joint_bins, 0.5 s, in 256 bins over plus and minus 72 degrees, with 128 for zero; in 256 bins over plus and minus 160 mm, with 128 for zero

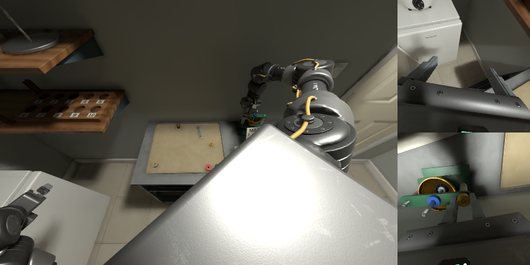R joints 59 76 -83 66 -66 3 115, 376 -694 172, -1 1 -100, 58 82 0, 27. L joints 12 1 11 135 -27 -102 29, 512 323 337, 69 21 -69, 29 -96 0, 110. Torso joints 944. Base. Head -41 54. Camera 106 -49 810, 45 -38 -81, -65 -76 0

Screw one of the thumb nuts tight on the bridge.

120 128 140 128 126 125 196 35 128 128 128 128 128 128 128 255 128 128 128 128 128 128
